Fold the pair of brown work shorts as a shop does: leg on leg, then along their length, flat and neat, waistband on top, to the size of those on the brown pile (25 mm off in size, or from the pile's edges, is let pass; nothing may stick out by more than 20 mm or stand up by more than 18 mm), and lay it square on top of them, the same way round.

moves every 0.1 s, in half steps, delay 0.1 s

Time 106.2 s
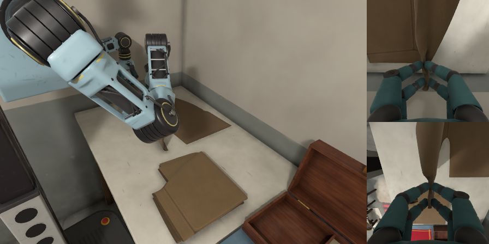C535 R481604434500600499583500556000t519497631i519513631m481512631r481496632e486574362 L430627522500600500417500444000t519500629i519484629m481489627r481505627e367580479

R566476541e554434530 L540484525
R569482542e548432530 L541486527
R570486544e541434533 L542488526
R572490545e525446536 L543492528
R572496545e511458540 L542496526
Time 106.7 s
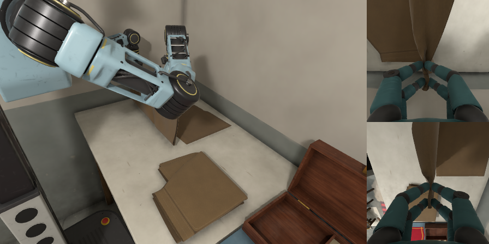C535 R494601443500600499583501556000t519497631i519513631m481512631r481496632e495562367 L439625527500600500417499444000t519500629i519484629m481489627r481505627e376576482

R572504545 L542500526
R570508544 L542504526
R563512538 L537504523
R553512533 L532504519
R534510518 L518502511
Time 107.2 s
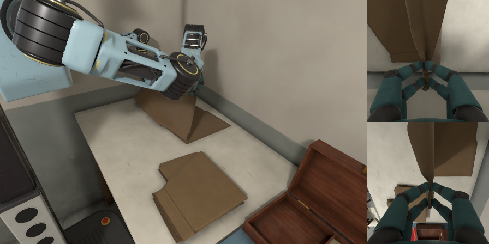C535 R510602453499600499583501556000t519497631i519513631m481512631r481496632e495554378 L448626534500600499417499444000t519500629i519484629m481489627r481505627e388570485

L508500504
hold
hold
hold
hold
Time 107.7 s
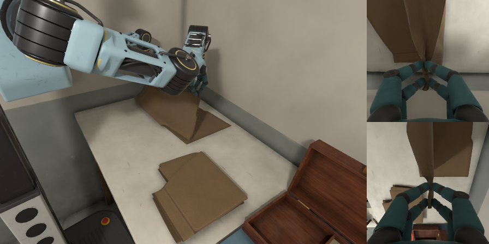C535 R513603455500600500583500556000t519497631i519513631m481512631r481496632e494553381 L450626535500600500417500444000t519500629i519484629m481489627r481505627e391567486

L499498498
hold
hold
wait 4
R497498497 L497498497 B501500500
R494498496 L494498494 B503500500
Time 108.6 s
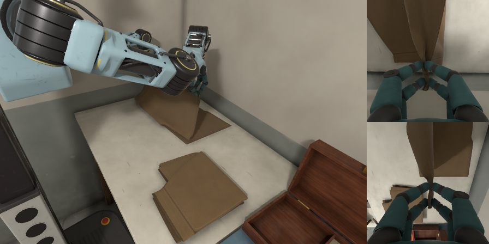C535 R513603455500600500583500556000t519497631i519513631m481512631r481496632e494553381 L450626535500600500417500444000t519500629i519484629m481489627r481505627e391567486

R491498492 L491498492 B504500500
R491500491 L489500491 B505500500
R485498488 L485498488 B507499500
R482498485 L482498485 B509499500
R482498485 L480498484 B510499500
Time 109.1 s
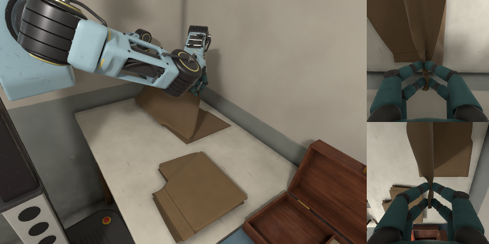C535 R513603456500600500583500556000t519497631i519513631m481512631r481496632e496554381 L450626535500600500417500444000t519500629i519484629m481489627r481505627e391569486

R482500483 L480498484 B510499500
R477498480 L475498483 B511499500
R474498479 L474498479 B513500500
R472498478 L472500478 B514500500
R472500478 L470500479 B515499500
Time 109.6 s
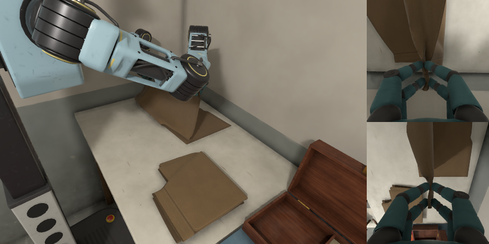C535 R513603456501600500583499556000t519497631i519513631m481512631r481496632e503557380 L450626535500600500417500444000t519500629i519484629m481489627r481505627e389574489

R469498477 L470500479 B515499500
R470498474 L468498475 B516499500
R468498473 L468498473 B516499500
R466498473 L466498473 B517498500
R466500473 L466498475 B517499500
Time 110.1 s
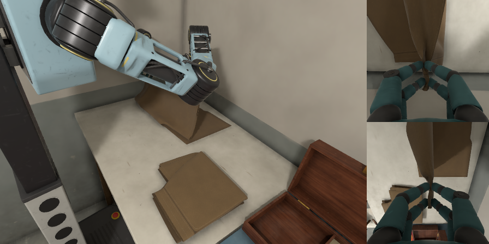C535 R513603456501600500583499556000t519497631i519513631m481512631r481496632e509559380 L450626535500600500417500444000t519500629i519484629m481489627r481505627e388577491

R468500473 L466500475 B518499501
R466500473 L466500475 B517499500
R466498473e503504482 L466500473 B517499500
R466498473 L466498473 B517499500
R468498473 L464498474 B517499500
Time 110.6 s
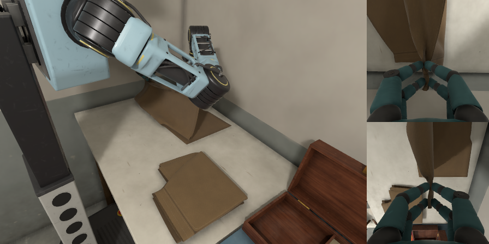C535 R513603456501600500583499556000t519497631i519513631m481512631r481496632e518562380 L451626535500600500417500444000t519500629i519484629m481489627r481505627e386581493

R468500475 L466500475 B516499500
R471498476 L469500477 B516499500
R471498476 L471498476 B515499500
R472498478 L472498478 B514499500
R474500479 L472498480 B513499500
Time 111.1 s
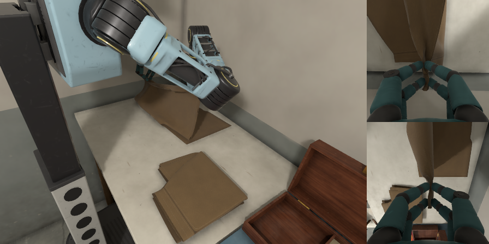C535 R514603456500600500583500556000t519497631i519513631m481512631r481496632e524564381 L451626535500600500417500444000t519500629i519484629m481489627r481505627e386582495

R474500479 L475498481 B512499500
R477500480 L477500482 B511499500
R480498484 L480498484 B510499500
R482498485 L482500485 B509499500
R485498488 L485498488 B507500500
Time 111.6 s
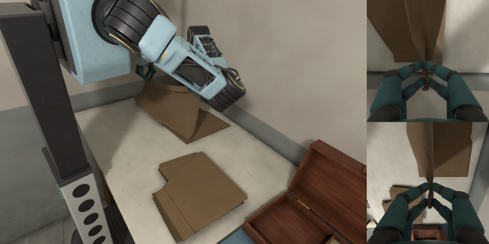C535 R513603456500600500583500556000t519497631i519513631m481512631r481496632e528565382 L450626535500600500417500444000t519500629i519484629m481489627r481505627e385583496

R488498489 L486498490 B506500501
R489498491 L489498491 B505500500
R491498492 L491500492
B501500500
L497498497
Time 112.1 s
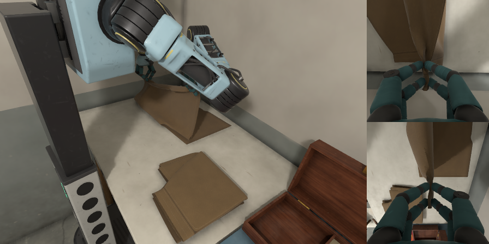C535 R513603456500600500583500556000t519497631i519513631m481512631r481496632e529566383 L450627535500600500417500444000t519500629i519484629m481489627r481505627e385583496

hold
hold
hold
hold
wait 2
R507508502e506490500 L504502501
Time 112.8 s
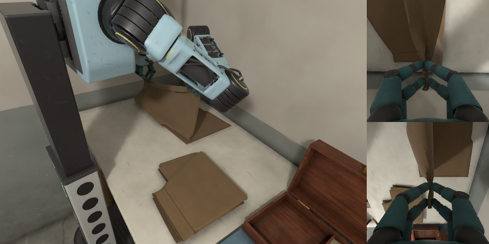C535 R513603456500600500583500556000t519497631i519513631m481512631r481496632e529566383 L450626535500600500417500444000t519500629i519484629m481489627r481505627e385583496

R517518507e513482500 L509506503
R527530512e511484503 L515510508
R530536515 L518514511
R534542520 L521516512
R537546521 L522518514
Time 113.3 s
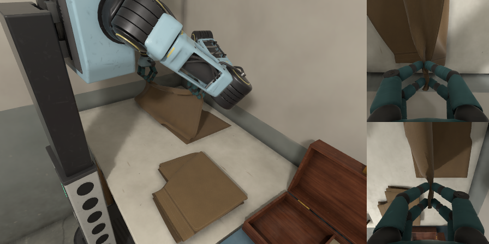C535 R518610459500600499583500556000t519497631i519513631m481512631r481496632e530564384 L453629537500600500417500444000t519500629i519484629m481489627r481505627e388583498

R540552525 L523522513
R542556526 L526524515
R546564529 L527528516
R548568530 L527530518
R548572530 L527534516
